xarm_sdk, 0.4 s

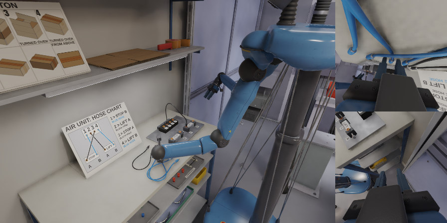R 571 -389 118, 26 59 -77, 91 -40 0, 32. L 458 378 18, 39 -62 -68, 85 53 0, 25. Base. Camera -152 1123 810, 54 -71 -45, -79 -61 0
right.set_servo_cartesian([571.1, -388.9, 117.9, 179.9, -39.8, 66.2])
right.set_gripper_position(291)
left.set_servo_cartesian([458.0, 378.1, 18.5, 179.6, 47.1, 121.6])
left.set_gripper_position(229)
base.move(0.0, 0.0, 0.0)

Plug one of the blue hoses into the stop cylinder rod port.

right.set_servo_cartesian([571.5, -388.9, 117.6, 179.9, -39.8, 66.2])
left.set_servo_cartesian([457.5, 377.7, 16.9, 180.4, 47.1, 122.3])
left.set_gripper_position(3)
